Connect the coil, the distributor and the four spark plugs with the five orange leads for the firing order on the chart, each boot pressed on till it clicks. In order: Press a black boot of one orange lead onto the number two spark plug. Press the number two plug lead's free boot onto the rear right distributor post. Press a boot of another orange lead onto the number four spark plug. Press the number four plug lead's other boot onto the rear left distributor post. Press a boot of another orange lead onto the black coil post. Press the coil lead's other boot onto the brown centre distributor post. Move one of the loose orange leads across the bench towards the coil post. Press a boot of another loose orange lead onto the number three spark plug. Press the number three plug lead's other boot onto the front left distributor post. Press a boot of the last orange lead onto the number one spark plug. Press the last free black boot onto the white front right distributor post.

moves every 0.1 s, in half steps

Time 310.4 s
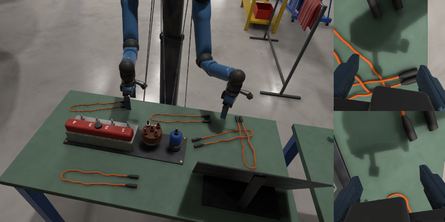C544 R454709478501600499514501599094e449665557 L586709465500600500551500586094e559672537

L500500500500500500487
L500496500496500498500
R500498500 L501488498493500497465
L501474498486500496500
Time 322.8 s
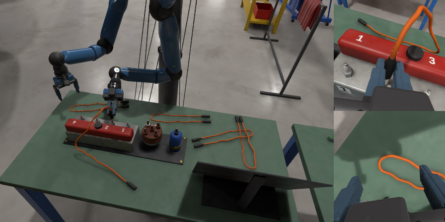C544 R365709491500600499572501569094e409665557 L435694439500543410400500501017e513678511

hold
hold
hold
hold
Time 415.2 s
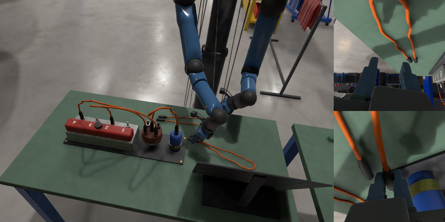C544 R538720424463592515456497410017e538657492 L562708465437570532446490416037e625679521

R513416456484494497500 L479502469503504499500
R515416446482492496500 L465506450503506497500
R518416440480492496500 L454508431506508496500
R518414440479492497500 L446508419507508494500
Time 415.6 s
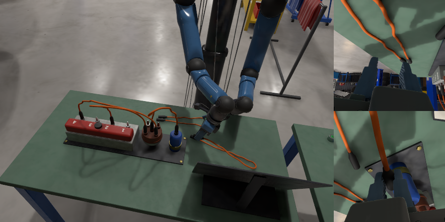C544 R541701413465594500461486409017e540655489 L555709455439570537443494418037e620676507

R516418444479492497500 L446510419504508495500
R515428452482494496500 L451514428504508495500
R511446465486496496500 L462518444504506495500
R508462477490496498500 L472522459502504496500
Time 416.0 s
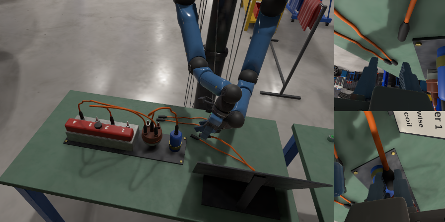C544 R545686402468594486465475410017e542650485 L544713439444570544437500422037e609666486

R506478487 L485522476
L495518491
R502498501498500499500 L500512500
hold
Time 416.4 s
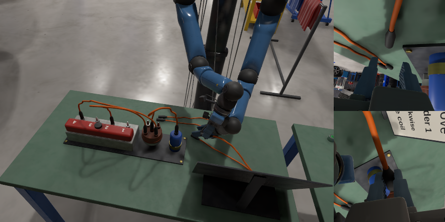C544 R545683400468593484465473410017e542649484 L542717435445571545437500423037e607663481

R499500502 L500500500500500500500
hold
hold
hold
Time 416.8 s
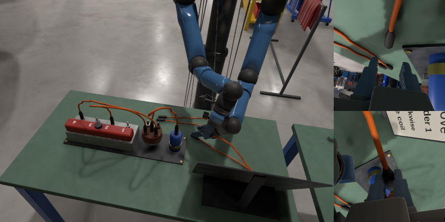C544 R545683401468593483465472410017e542649484 L542717435445571545437500423037e607662481

hold
R503498499
hold
R503500499
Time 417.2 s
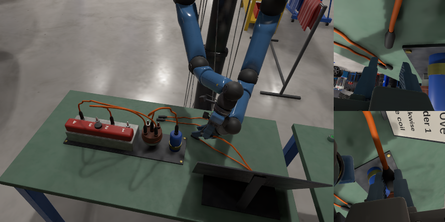C544 R546683400468593483465472410017e542649484 L542717435445571545437500423037e607662481

hold
hold
hold
L500508504
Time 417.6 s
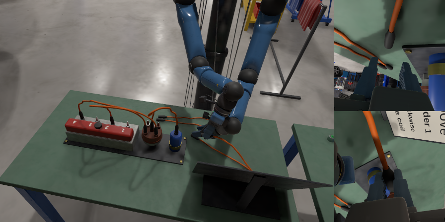C544 R546683400468593483465472410017e542649484 L542717435445571545437500423037e607662481

L499520508500498500497
L498532510500496500500
L498540510500494500500
L499540508
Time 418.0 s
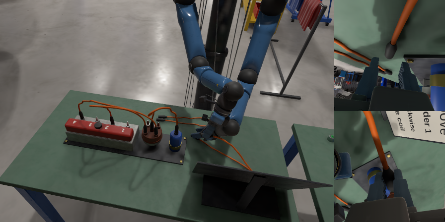C544 R546683400468593483465472410017e542649484 L542724437444571544439500421034e607663482

L498532505
L499520502
L500512500
hold
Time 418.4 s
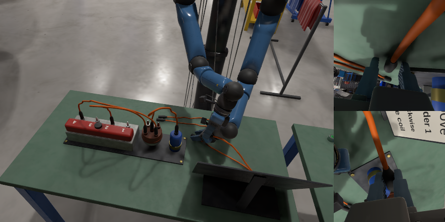C544 R546683400468593483465472410017e542649484 L542729438444570543439500421034e606663482

L500502500500498500500
L500502500500498500466
hold
hold
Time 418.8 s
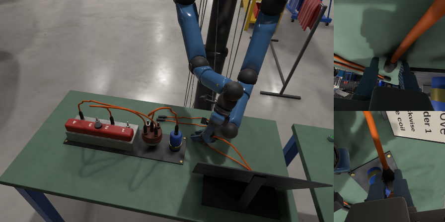C544 R546683400468593483465472410017e542649484 L542729438443570543440500420034e607663482

hold
R500498500
hold
hold
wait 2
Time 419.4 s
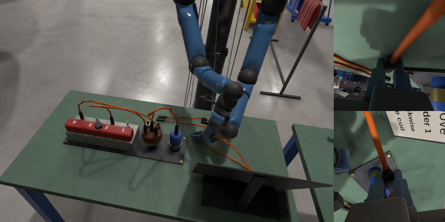C544 R546683400468593483465472410017e542649484 L542729438443570543440500420017e607663482

R492500508498500499500
R484498517495502496500
R473498532489504491500
R460496546484506486500
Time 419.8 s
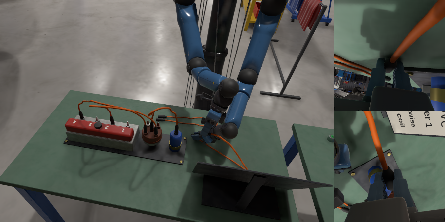C544 R542683404472594479463470412017e539654489 L542729438443570543440500420017e607663482

R445496559481508483500
R435496567480510480500
R427496570481512478500
R423496571482514477500 L501500503
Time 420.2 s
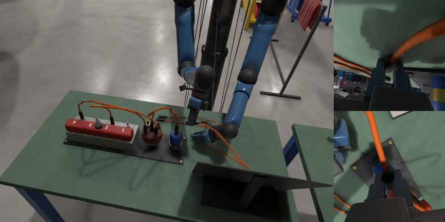C544 R528682418484593467452463420017e529668505 L542729438443570543440500420017e607663482

R419498569485518476500 L501492503
R416498566487518475500 L501480503
R411498561489520475500 L499462502497502501500
R409498558491520476500 L497450501496504500500
